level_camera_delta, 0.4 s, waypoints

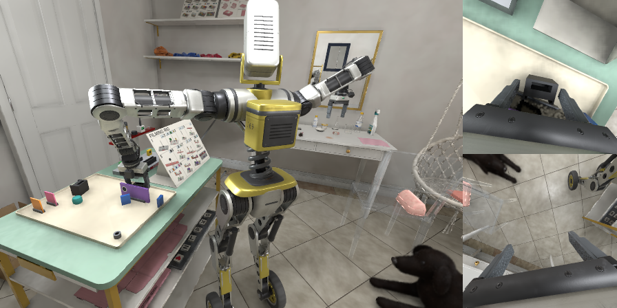R 641 222 1246, 0 100 0, -91 0 -41, 110. L -405 508 832, 3 98 21, 99 0 -12, 78. Base. Camera 560, 2 37 93, 100 -4 0

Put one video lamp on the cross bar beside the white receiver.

L500509500500500500500 B500500500
